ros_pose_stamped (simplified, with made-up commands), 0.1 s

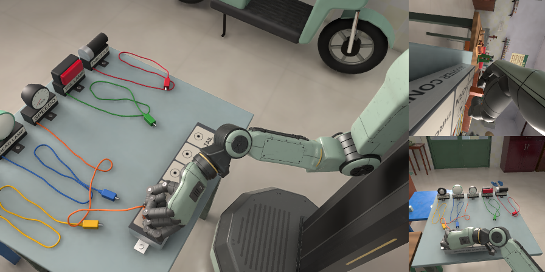R 519 275 66, 83 25 -49, -24 97 9, 17, tips 21 31 129, 23 82 131, 8 51 85, -13 48 76. Base. Camera 407 545 827, 3 -56 -83, -96 -24 13
pose: {position: {x: 0.5193, y: 0.2750, z: 0.0660}, orientation: {x: -0.083, y: 0.861, z: 0.100, w: 0.493}}
gripper: {position: 0.0170}
thumb: {thumb_x: 0.0209, thumb_y: 0.0306, thumb_z: 0.1285}
index: {index_x: 0.0229, index_y: 0.0821, index_z: 0.1306}
middle: {middle_x: 0.0080, middle_y: 0.0514, middle_z: 0.0854}
ring: {ring_x: -0.0135, ring_y: 0.0480, ring_z: 0.0760}
base: {forward: 0.0000, left: 0.0000, turn_left: 0.000}

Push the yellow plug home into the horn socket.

pose: {position: {x: 0.5038, y: 0.2701, z: 0.0881}, orientation: {x: -0.079, y: 0.871, z: 0.099, w: 0.474}}
gripper: {position: 0.0165}
thumb: {thumb_x: 0.0211, thumb_y: 0.0304, thumb_z: 0.1286}
index: {index_x: 0.0228, index_y: 0.0822, index_z: 0.1306}
middle: {middle_x: 0.0080, middle_y: 0.0525, middle_z: 0.0887}
ring: {ring_x: -0.0135, ring_y: 0.0483, ring_z: 0.0788}
base: {forward: -0.0001, left: 0.0000, turn_left: 0.000}
